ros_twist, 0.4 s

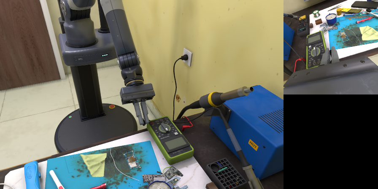R 649 101 66, 81 -7 -58, -7 -100 3, 8. Camera 1131 -94 541, -76 30 -58, 37 93 -1

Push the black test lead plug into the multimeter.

twist: {linear: {x: -0.032, y: 0.108, z: 0.004}, angular: {x: 0.06, y: -0.37, z: 0.00}}
gripper: {position: 0.000}
